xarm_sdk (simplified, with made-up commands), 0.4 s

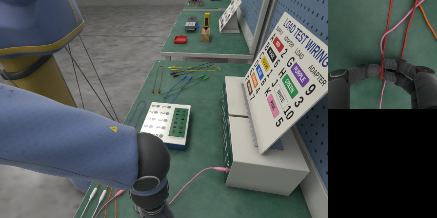R 585 -714 807, -1 9 -100, -76 64 7, 3, tips 0 -15 159, 15 9 161, -15 12 161. Base. Camera 640 -906 1416, -5 76 -65, 100 2 -5
arm.set_servo_cartesian([585.3, -713.6, 807.3, 176.2, 3.3, -130.2])
arm.set_gripper_position(19)
arm.move_thumb(0.0, -15.3, 159.1)
arm.move_index(15.2, 9.3, 160.7)
arm.move_middle(-15.2, 11.8, 160.7)
base.move(0.0, 0.0, 0.0)

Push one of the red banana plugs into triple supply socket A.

arm.set_servo_cartesian([608.4, -689.3, 862.7, 176.2, 3.3, -132.4])
arm.set_gripper_position(0)
arm.move_thumb(0.0, -2.6, 151.1)
arm.move_index(15.2, 0.1, 154.9)
arm.move_middle(-15.2, 0.7, 154.7)
